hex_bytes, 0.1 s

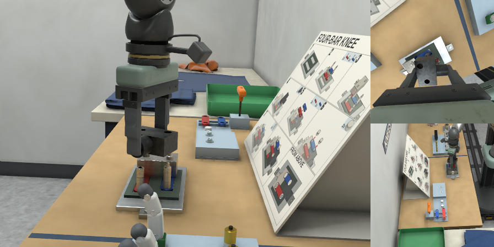R -52 189 617, 0 100 0, -44 0 -90, 72. Camera 282, 1 25 97, 100 -4 0

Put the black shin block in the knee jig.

83683F7FC7FF7F86D8707
